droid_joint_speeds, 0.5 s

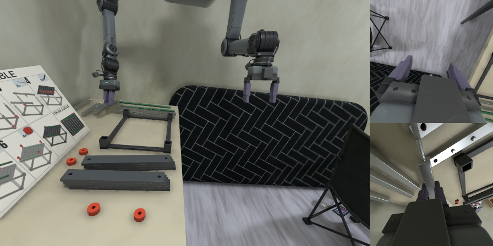R joints -53 36 -12 96 3 -16 -124, 108 -372 66, 40 3 -92, 29 95 15, 19. L joints -17 4 7 115 -12 -86 7, 373 312 236, 20 10 -97, 1 -99 -10, 94. Torso joints 692. Base. Camera 992 -23 381, -91 8 -40, 4 99 12

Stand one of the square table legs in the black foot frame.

[0.10, -0.42, 0.29, 0.12, -0.08, 0.13, 1.01, 1.00, 0.00, 0.00, 0.00, 0.00, 0.00, 0.00, 0.00, 0.00, 0.000, 0.000, 0.000, 0.000]
